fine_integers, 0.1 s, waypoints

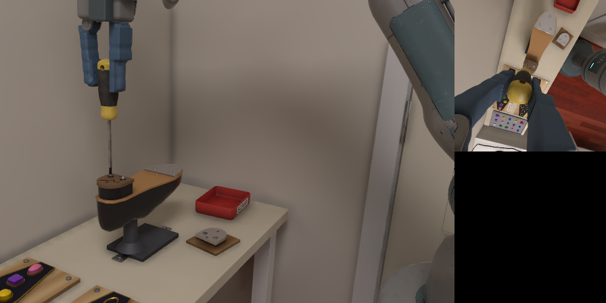R 608 179 330, 0 4 -100, -98 -18 -1, 31. Camera 50 686 438, 52 -80 -28, -83 -55 4
60797,17850,32981,-23896,19907,408,3077

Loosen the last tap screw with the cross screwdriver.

61354,16901,32779,-29587,9993,376,0
